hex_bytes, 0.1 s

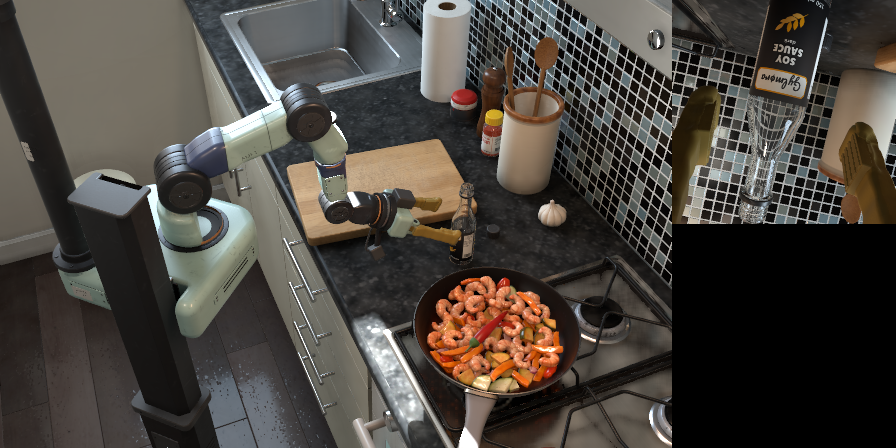R 155 974 1069, 87 43 24, -27 -1 96, 81. Camera 1081, -3 67 74, 100 5 0

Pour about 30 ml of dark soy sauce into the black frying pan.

809801808800800800319
